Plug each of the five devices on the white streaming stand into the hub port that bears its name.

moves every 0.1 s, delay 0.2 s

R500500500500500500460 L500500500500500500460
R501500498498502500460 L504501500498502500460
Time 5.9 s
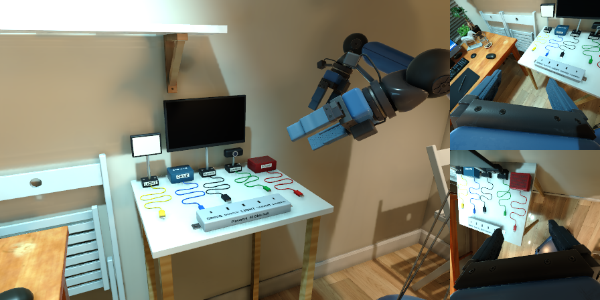C519 R581553511460591501566528569094e676522483 L539542392423556530557540572094e664522376

R503500494495506500460 L509502501495506500460
R506500488491513499460 L519504502490512501500
R508500482486519498463 L529506503485518501460
R511499477481524498500 L538508504481524502463
R513499474478527497500 L543508505479529503500
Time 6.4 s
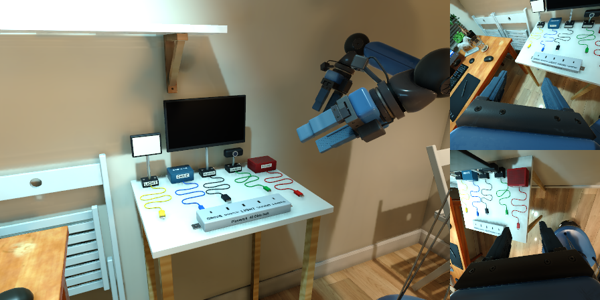C519 R582553507461592497576534556051e677522482 L546544392427559533565548559065e667522376

R514499473477529495500 L546506506479531504500
R514498472477530494500 L547504507481532504500
R515497473478530492500 L547503507483533505500
R515497473478529491500 L547501507484534507500
R515496474478529490500 L547498508486535508500
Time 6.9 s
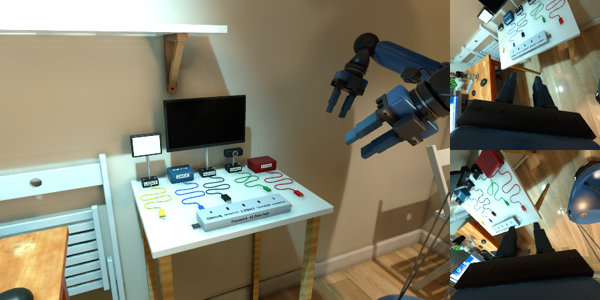C519 R590552493463591480593536493035e684522480 L570547396445570545577564495035e679522377

R517495474478529488500 L547496508488535509500
R517494474478528486500 L548495508489535510500
R517493475479528485500 L548494508491535510500
R518492475480528484500 L545493508493534510500
R518492475480527483500 L540492507495531510500
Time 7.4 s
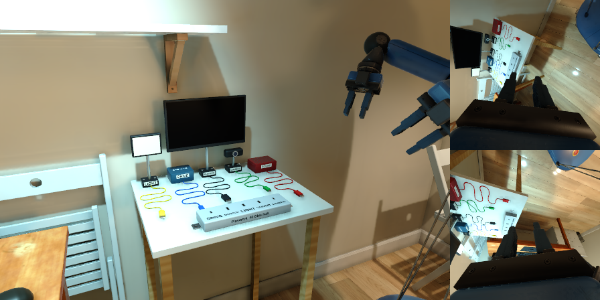C519 R599550479468587462577501436035e691520478 L596545401466575556541566437035e692520380

R519491476480526482500 L531493505496524508500
R519491477481526480500 L521495503498516505500
R518491479482524480500 L512497502499509503500
R516491481484522481500 L504499500499504501500
R513492485488517485500
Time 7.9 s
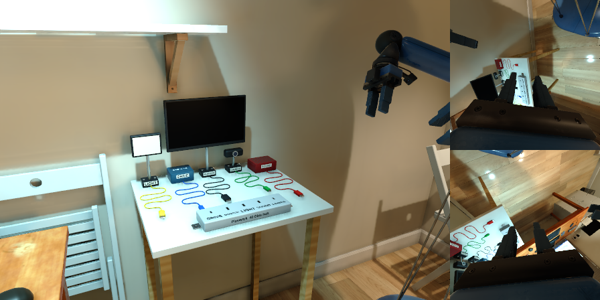C519 R610545466474581447528454416035e699518477 L613542404481576562499563422035e700517382

R509495490492511489500 L499500500
R505497495495506494500
hold
R500500500
hold
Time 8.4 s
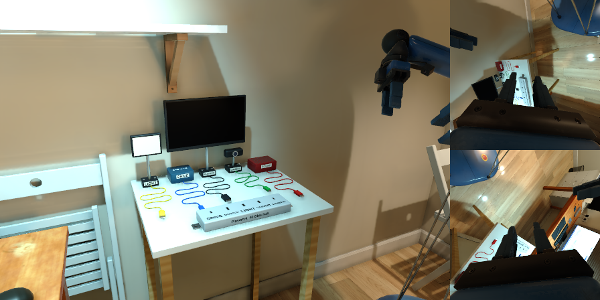C519 R616542460478576439497437422035e704517476 L614542404482577562497562422035e700517382

hold
B501502498
B504506492
B509512485
B513517478
B517523470
B521529463
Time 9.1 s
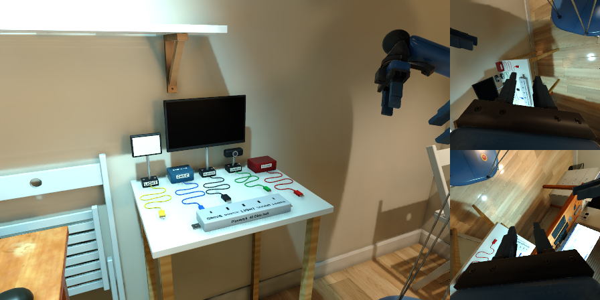C519 R615542460476576440496437422035e703517473 L612542404484577562495562422035e697517379

B525533457
B529537451
B532541445
B535544440
B538547436
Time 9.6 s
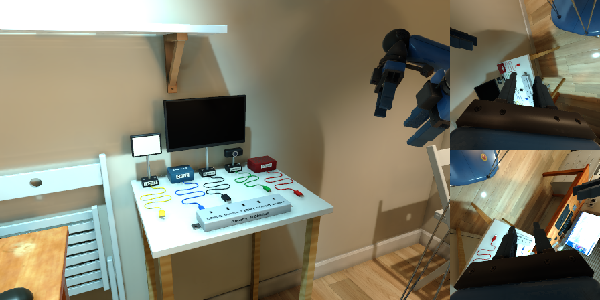C519 R605542454466576445482437424035e693517450 L593542400495577564482562424035e669517359

B540550433
B541552430
B543553428
B544554427
B544555426
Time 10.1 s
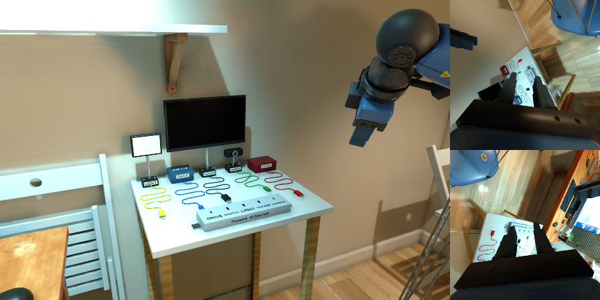C519 R592542450455576454466437430035e678517429 L567542400509577564465562430035e636517345

B544554426
B544554427
B543553429
B541551431
B538548434
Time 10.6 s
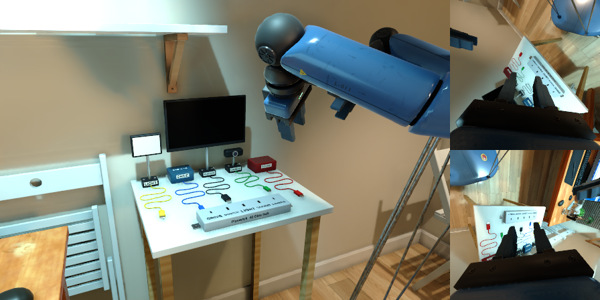C519 R574542450444576469447437443035e651517405 L536542409527577558447563443035e587517336

B535545439
B533542444
B530539449
B526534454
B522530460
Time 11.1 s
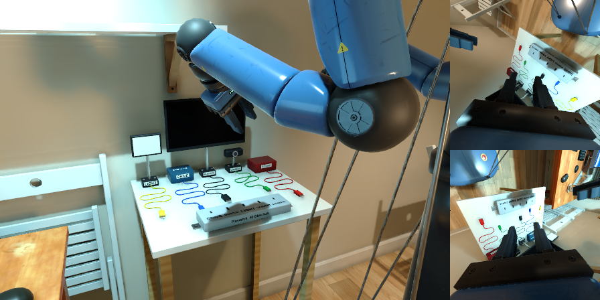C519 R559542454438576483435437457035e623517392 L512542424541576550435563457035e544517341

B519525467
B515520474
B510514481
B506509489
hold
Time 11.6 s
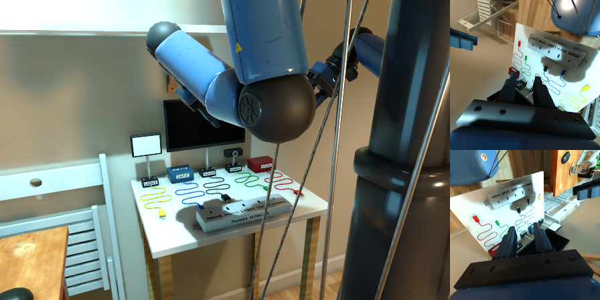C519 R551542459436576492429437467035e605517387 L500542435547576544429563467035e520517348

hold
hold
R501502500 L501502500
R499510500e500509500 L499510500e500509500
R499518500e500518500 L499518500e500518500
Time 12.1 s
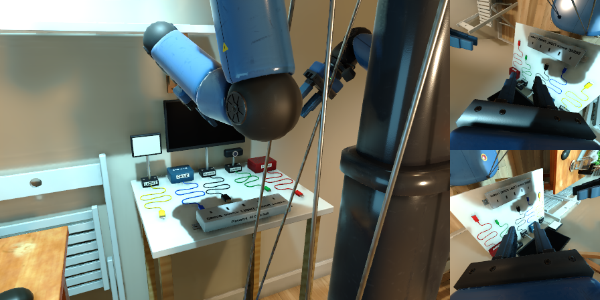C519 R550542459436576494429437469035e603517387 L499542436548577543428562469035e517517349

R499522500e500522500 L499522500e500522500
R500522500e500521500 L500522500e500521500
R501518500e500521501 L501518500e499521501
R501511500e500516501 L501511500e499516501
hold
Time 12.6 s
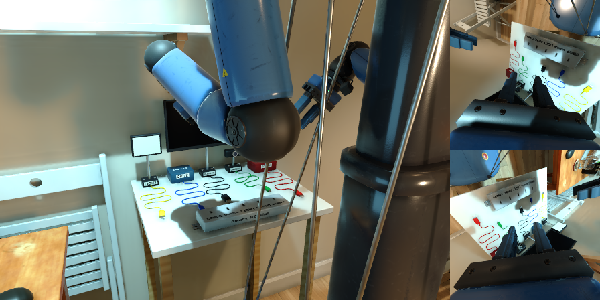C519 R550552459436576494429437469035e603525386 L499552437548577543429562469035e517525349

hold
hold
hold
hold
L496507501497501501496
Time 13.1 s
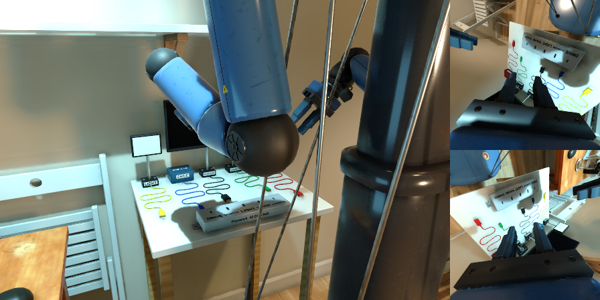C519 R550554459436576494429437469035e603529387 L499554437548577543429562469035e517529349

L490516502494502503500
L481527504490503504500
L473538506485504506500
L467546507481505508500
L465550507479506509500
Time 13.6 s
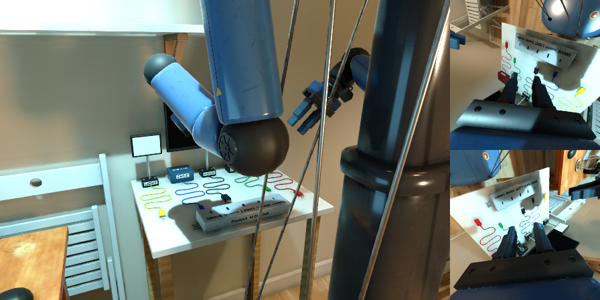C519 R550554459436576494429437469035e603529387 L495561437546582534425557465031e513531354

L463550506478506509500
L462548506477506509500
L464543504477507508500
L466539503477507507500
L469534503478506506500
